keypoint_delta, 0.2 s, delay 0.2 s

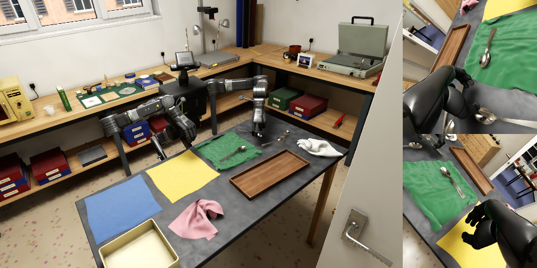R -117 707 1073, 0 100 0, 83 0 -56, 21, tips 15 29 124, 21 64 125, 4 65 125, -12 65 121, -28 66 110. L 251 754 1164, 2 100 7, 20 -7 98, 43, tips 15 -18 124, 24 -76 125, 7 -75 125, -10 -40 66, -22 -39 60. Base. Camera 823, -4 54 84, 100 8 0

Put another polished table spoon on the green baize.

R500500500504499497496499503t500500500i500500500m500500500r500500500l500500500 L513510528520502493482499497t500500500i500500500m500500500r500500500l500500500 B500500500
